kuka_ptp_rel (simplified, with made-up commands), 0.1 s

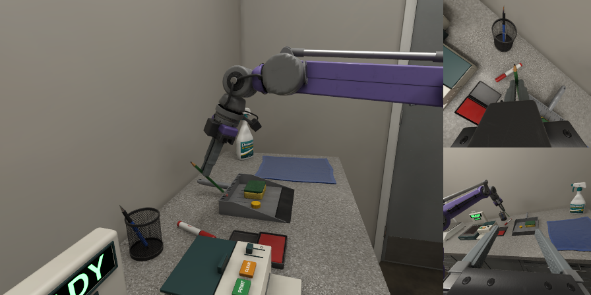R joints 15 -28 87 82 75 106, 349 -36 332, 47 86 -20, 79 -51 -35, 80. L joints 37 29 78 -1 60 53, 514 599 183, 26 32 -91, 96 -7 25, 5. Torso joints 290. Camera -65 834 405, 87 -42 -25, -45 -89 -4

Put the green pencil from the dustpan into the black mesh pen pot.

L: PTP_REL {A1 0.55, A2 -0.94, A3 0.48, A4 -2.00, A5 -1.96, A6 -2.31}
L: GRIP(0.0)
